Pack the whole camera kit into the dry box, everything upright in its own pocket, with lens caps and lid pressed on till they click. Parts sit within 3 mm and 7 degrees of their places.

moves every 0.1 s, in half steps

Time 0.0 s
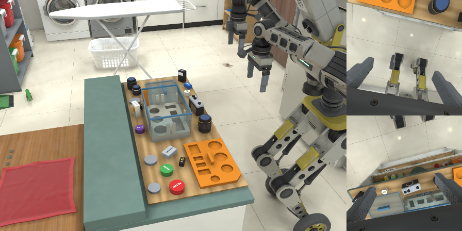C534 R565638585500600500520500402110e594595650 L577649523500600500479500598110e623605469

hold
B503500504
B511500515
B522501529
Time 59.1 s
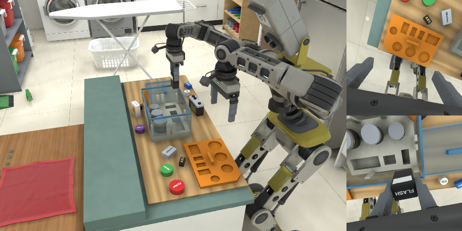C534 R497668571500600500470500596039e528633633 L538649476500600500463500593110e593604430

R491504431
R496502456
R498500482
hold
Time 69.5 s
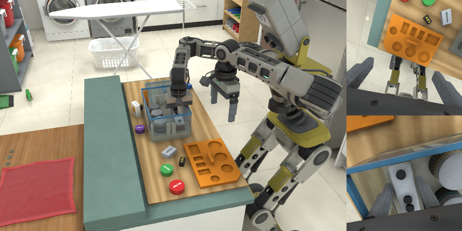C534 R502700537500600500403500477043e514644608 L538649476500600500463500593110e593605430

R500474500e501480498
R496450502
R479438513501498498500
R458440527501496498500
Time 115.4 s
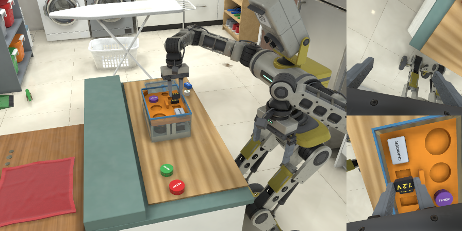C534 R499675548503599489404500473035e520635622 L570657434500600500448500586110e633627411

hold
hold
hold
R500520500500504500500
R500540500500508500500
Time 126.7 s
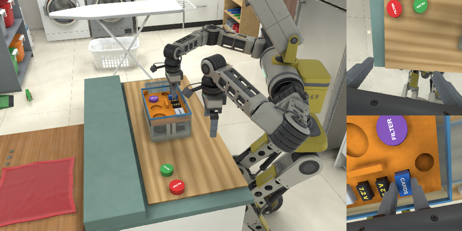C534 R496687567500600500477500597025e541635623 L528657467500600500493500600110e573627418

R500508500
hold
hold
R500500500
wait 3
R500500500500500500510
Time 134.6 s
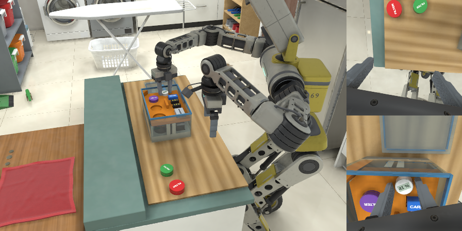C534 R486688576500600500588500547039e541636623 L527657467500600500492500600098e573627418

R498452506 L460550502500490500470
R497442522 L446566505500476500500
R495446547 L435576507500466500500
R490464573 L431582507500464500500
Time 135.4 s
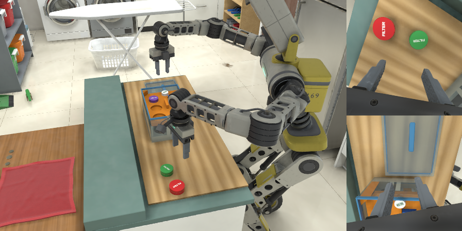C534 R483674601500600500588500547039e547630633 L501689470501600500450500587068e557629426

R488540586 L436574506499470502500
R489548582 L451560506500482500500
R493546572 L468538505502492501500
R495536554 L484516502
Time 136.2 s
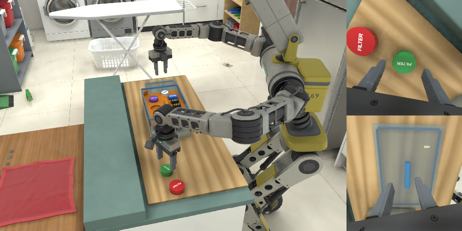C534 R480687624500600500588500547039e550637640 L490703471500600500437500578068e548633432

hold
L500520500
L500540500
L501542498
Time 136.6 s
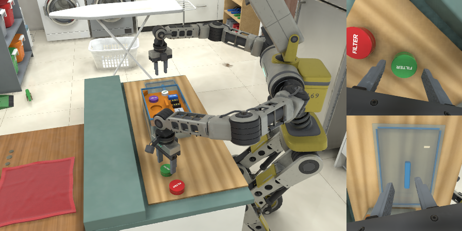C534 R480687624500600500588500547039e550637640 L490707471500600500437500578068e548634432

L501532498
L500518500
hold
hold
L500500500500500500468
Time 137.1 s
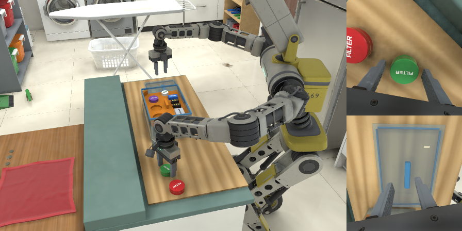C534 R480687624500600500588500547039e550637640 L490711470500600500437500578068e547636432

hold
hold
hold
L501496503
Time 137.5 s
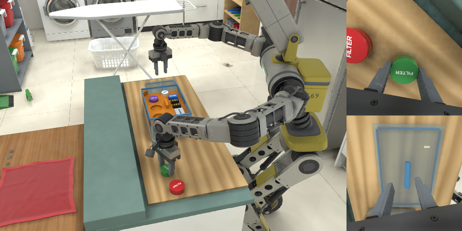C534 R480687624500600500588500547039e550637640 L490711470500600500437500578048e547636433

L499476512
L496452524
L493434543e489466519
L491428561
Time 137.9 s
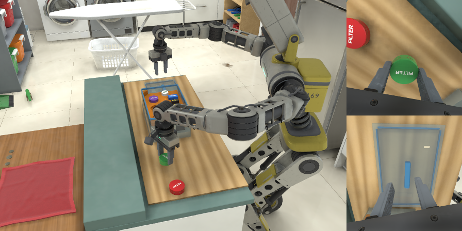C534 R480687624500600500588500547039e550637640 L488700478500600500437500578048e546632435

L488428572
L489432574
L487432578
L487434580
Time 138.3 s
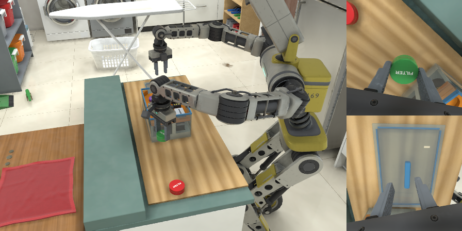C534 R480687624500600500588500547039e550637640 L486685494500600500437500578048e540625445

L486440582
L486450587e474472572
L486460594e476476580
L485472598e477486585
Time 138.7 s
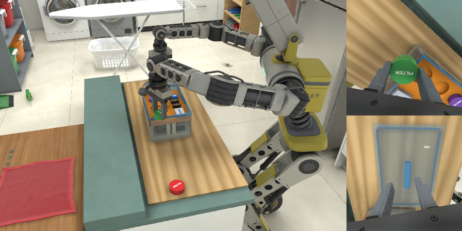C534 R480687624500600500588500547039e550637640 L482674514500600500437500578048e534619461

L484486600
L484496600
L484508600
L485516595
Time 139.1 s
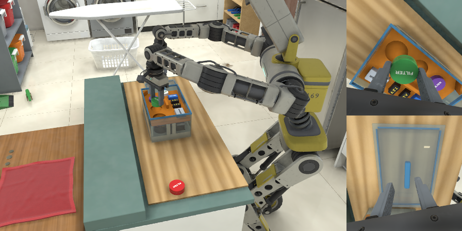C534 R480687624500600500588500547039e550637640 L479674534501600500437501578048e529621482

L488514576
L491510554
L494506527
hold
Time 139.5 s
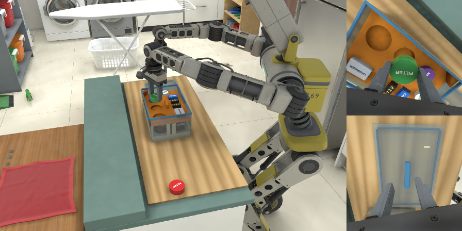C534 R480687624500600500588500547039e550637640 L477676546500600500437500578048e529624496

hold
hold
L498520499
L499538497
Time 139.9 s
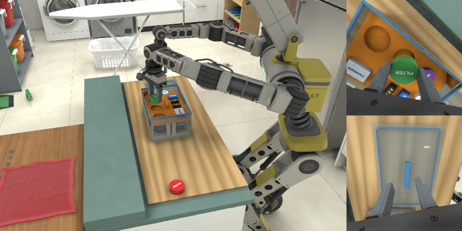C534 R480687624500600500588500547039e550637640 L477678546500600500437500578048e529625496

L499544497
L498538499
L500530500
L500520500
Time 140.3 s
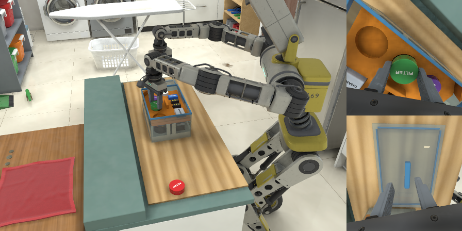C534 R480687624500600500588500547039e550637640 L477687546500600500437500578048e527629495

L500516500
L500514500
L500510500
hold
hold
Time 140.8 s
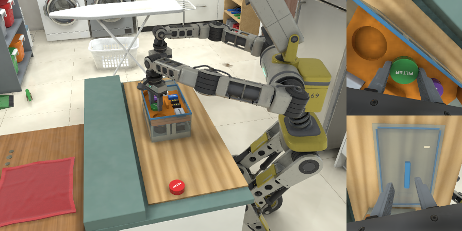C534 R480687624500600500588500547039e550637640 L477689546500600500437500578048e527630494

L500502500500500500510
L500502500500500500509
hold
hold
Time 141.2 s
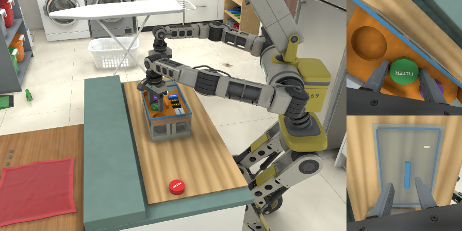C534 R480687624500600500588500547039e550637640 L477690546500600500437500578057e527630494

L501496498
L502476494
L504452483500498500500
L509442458500496500500
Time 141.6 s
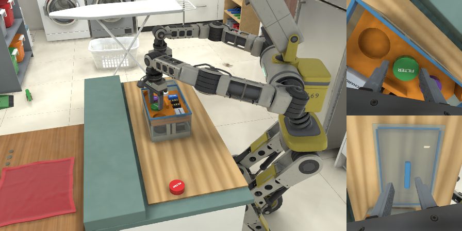C534 R480687624500600500588500547039e550637640 L477684544500600500437500578057e527627492

L514446432500494500517e509454429
L519460414500492500500
L522476406500490500500
L521492403500490500500
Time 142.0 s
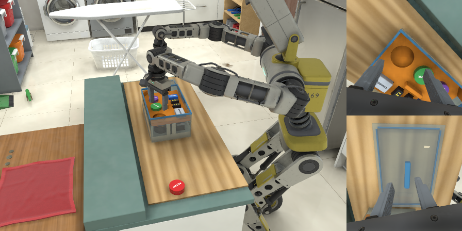C534 R480687624500600500588500547039e550637640 L481675527499600500432499574074e530619473

L521504403499490497500
L522516402499490497500
L521524403498488499500
L522532406498488499500e534510424
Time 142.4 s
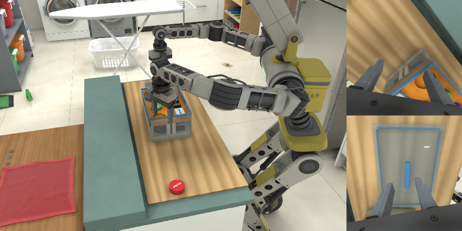C534 R480687624500600500588500547039e550637640 L486678505500600500427500568074e537620454

L520536408500488500500e536512428
L519540410500490500500e538518432
L519540410500490500500
L519540410500488500500
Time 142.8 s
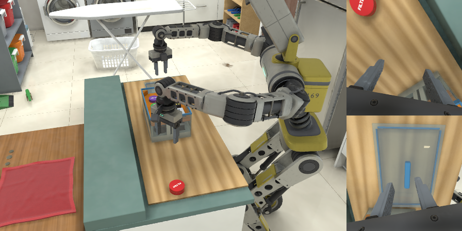C534 R480687624500600500588500547039e550637640 L491687485499600500421499562074e545624438

L519540410498488499500
R500500500 L519540410498490499500
L521540411500490500500
L521540411500490500500
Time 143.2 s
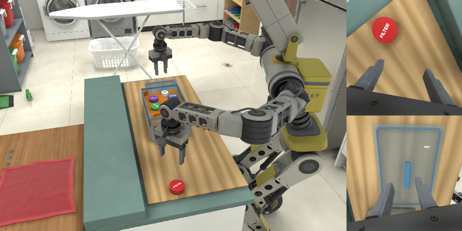C534 R480687624500600500588500547039e550637640 L495695465499600500416499555074e556630426

L519538414498492499500e541520467
L514530432e532510478
L509520453e523512484
L506510473500500500500e513506492
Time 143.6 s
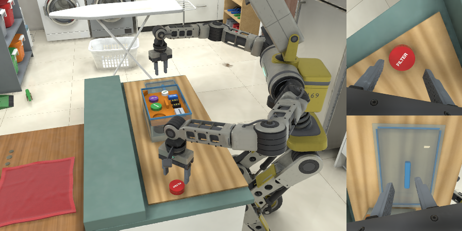C534 R480687624500600500588500547039e550637640 L499702450500600500414500552074e563634421

Le504502498
hold
hold
L502520501
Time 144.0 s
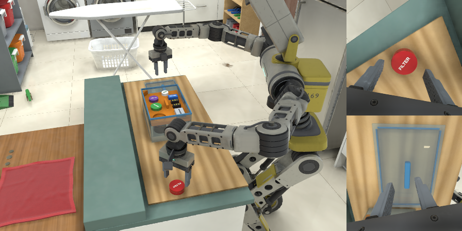C534 R480687624500600500588500547039e550637640 L499703449500600500414500552074e564635420

L502538501
L500538500
L500528500
L500516500
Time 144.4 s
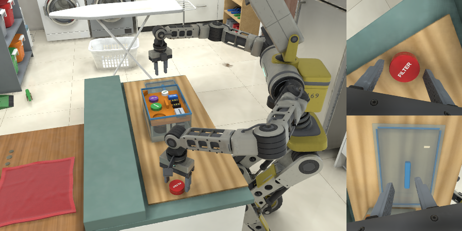C534 R480687624500600500588500547039e550637640 L499709449500600500414500552074e563636421

hold
hold
L500500500500500500468
hold
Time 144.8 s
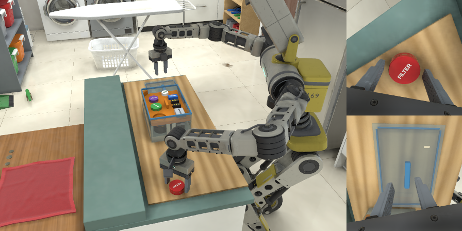C534 R480687624500600500588500547039e550637640 L499711449500600500414500552071e563637421

hold
hold
L501496503
L498476511
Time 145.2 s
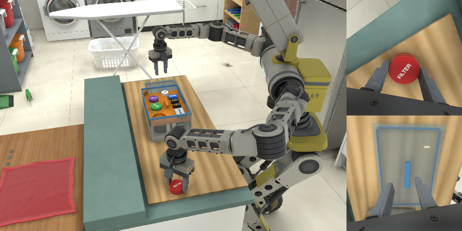C534 R480687624500600500588500547039e550637640 L499710449500600500414500552054e563637421

L492452526
L489438548
L486434568
L483434580e463462533
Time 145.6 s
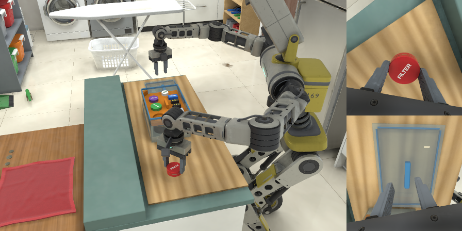C534 R480687624500600500588500547039e550637640 L496696461500600500414500552054e559632424

L482438584
L481440586
L481444586
L479448589
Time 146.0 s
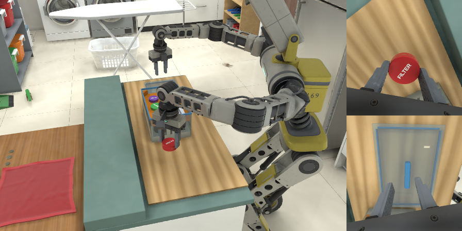C534 R480687624500600500588500547039e550637640 L492683480500600500414500551054e549624434

L480456592
L479464597e458470570
L478472598e459474576
L477480600e461484580
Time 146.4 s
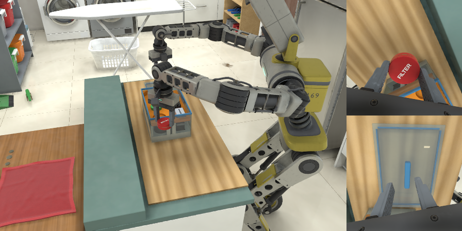C534 R480687624500600500588500547039e550637640 L487676502500600500414500551054e540618449

L478490601e463492584
L478498601
L480502595
L482502577
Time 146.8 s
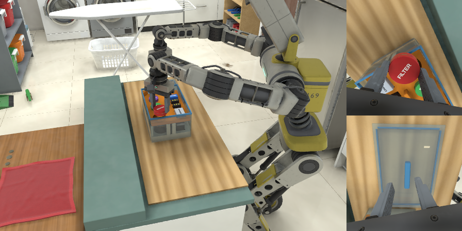C534 R480687624500600500588500547039e550637640 L483675523500600499414501552054e532618468

L487502556
L493502529
L499500509
hold
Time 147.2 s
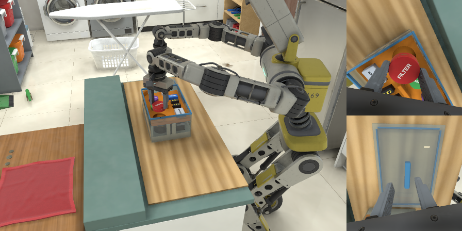C534 R480687624500600500588500547039e550637640 L481676529500600500414500552054e530619476

hold
L499520497
L499540497
L499544497
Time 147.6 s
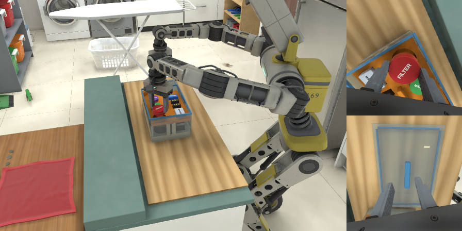C534 R480687624500600500588500547039e550637640 L481681528500600500414500552054e530621475

L500538500
L500528500
L500520500
L502516501
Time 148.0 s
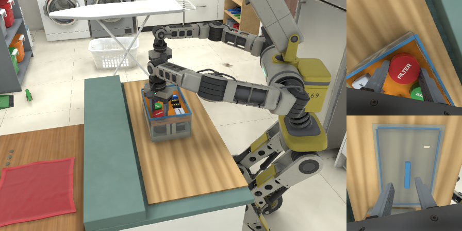C534 R480687624500600500588500547039e550637640 L481687528500600500414500552054e529624474

L500514500
L500508500
hold
hold
L500500500500500500510
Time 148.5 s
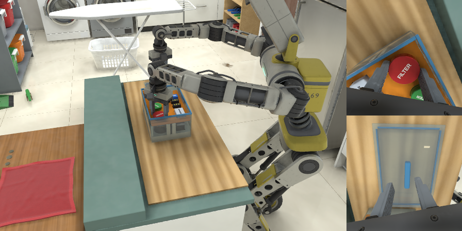C534 R480687624500600500588500547039e550637640 L481688528500600500414500552054e528625474

L500500500500500500509
hold
hold
R502508497500504500500 L500486500
